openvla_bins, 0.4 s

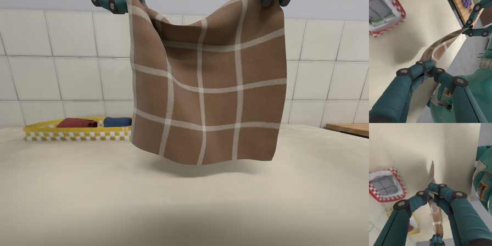R 125 -177 168, -13 97 21, -10 20 -97, 0, tips 0 -4 146, 12 4 147, -12 3 148. L -76 -176 172, 67 73 15, 58 -38 -72, 0, tips 0 4 145, 12 -1 147, -12 -4 148. Base. Head -3 12. Camera 931, 0 -98 -21

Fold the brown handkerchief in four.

128 128 128 128 128 128 0 128 128 128 128 128 128 128 128 128 126 127 128 163 169 115 0 128 128 128 128 128 128 128 128 128 128 128 128 128 128
